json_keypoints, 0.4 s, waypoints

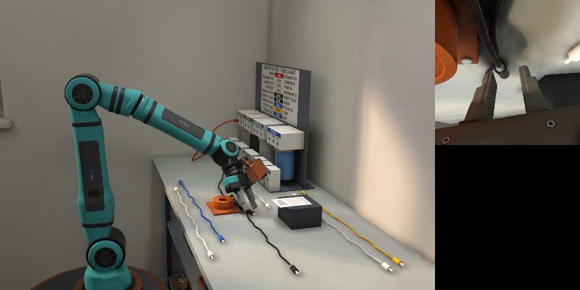R 556 -206 27, 21 -62 -76, 95 32 0, 29. Camera -33 -1621 623, 30 92 -24, 95 -31 0
{"arm": {"points": [530.4, -131.3, 117.3, 532.2, -213.6, 26.5, 579.0, -197.8, 26.5]}}

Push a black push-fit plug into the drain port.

{"arm": {"points": [542.3, -128.5, 113.5, 543.8, -210.6, 22.7, 590.6, -194.8, 22.5]}}
